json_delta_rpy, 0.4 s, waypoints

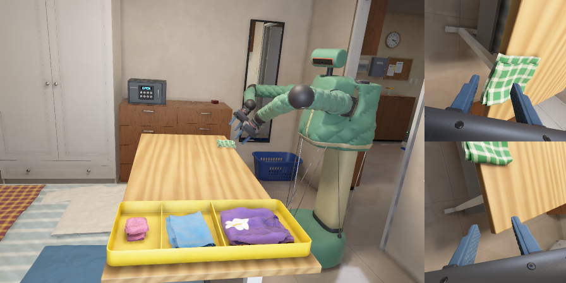R 636 -173 79, 61 30 -73, 77 0 64, 50. L 641 62 44, 55 -20 -81, 82 0 57, 50. Base. Camera 1117 1826 546, -16 -95 -28, -99 15 7

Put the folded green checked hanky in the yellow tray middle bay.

{"right": {"position": {"x": -0.3, "y": 0.0, "z": 0.5}, "rotation": {"roll": 0.1, "pitch": 0.4, "yaw": 0.0}}, "left": {"position": {"x": 0.9, "y": -10.9, "z": -4.0}, "rotation": {"roll": 5.5, "pitch": -7.1, "yaw": 4.3}, "grip": 0.54}, "base": {"forward": -0.8, "left": 0.1, "turn_left": 0.0}}
